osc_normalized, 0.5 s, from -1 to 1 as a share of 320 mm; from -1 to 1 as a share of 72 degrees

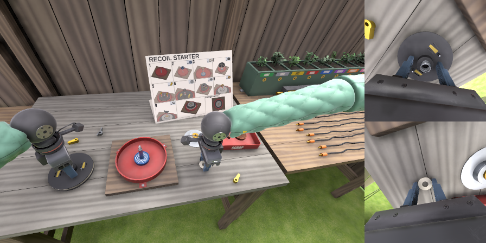R 601 -15 13, 0 0 -100, 100 -1 0, 34. L 654 460 31, 0 0 -100, -86 -50 0, 58. Base. Camera 301 167 560, 69 -18 -70, -20 -98 6

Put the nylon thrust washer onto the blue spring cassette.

[0.016, 0.076, 0.116, -0.002, 0.003, 0.000, 0.56, -0.001, -0.001, 0.001, 0.000, 0.000, 0.000, -0.06, 0.000, 0.000, 0.000]
